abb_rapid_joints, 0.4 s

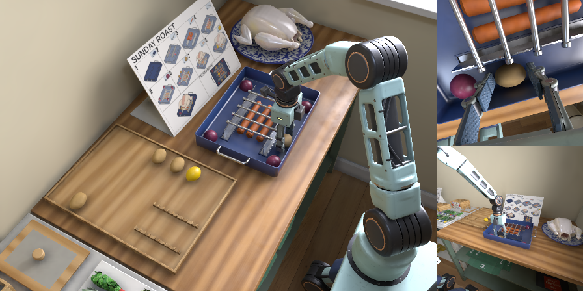R joints 42 33 8 106 -15 42 -26, 401 -307 33, -5 -8 -100, 1 -100 8, 61. Torso joints 352. Base. Camera 130 609 1148, 31 -55 -78, -87 -49 0
MoveAbsJ [42.5,32.7,7.7,106.2,-14.6,42.0,-25.8], vmax, fine, tool0;
g_MoveTo 61.1;
Set_torso [351.6];
Set_base [0.0,0.0,0.0];

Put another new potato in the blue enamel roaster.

MoveAbsJ [38.9,28.2,9.2,102.9,-12.9,50.1,-23.1], vmax, fine, tool0;
Set_base [0.0,-0.1,0.0];
